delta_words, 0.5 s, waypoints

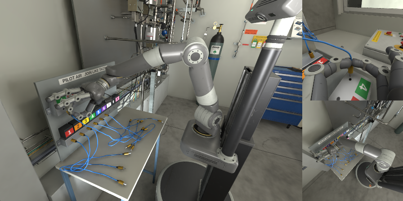R -317 328 482, -51 46 -73, -17 -88 -45, 0, tips 0 -14 158, 30 95 177, 0 6 160, -30 95 176. Camera 1353, 3 45 89, 100 -6 0

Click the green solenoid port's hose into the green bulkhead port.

R left 7 up 1 away 4 tipaway 0t500508496i500500500m500486491r500500500
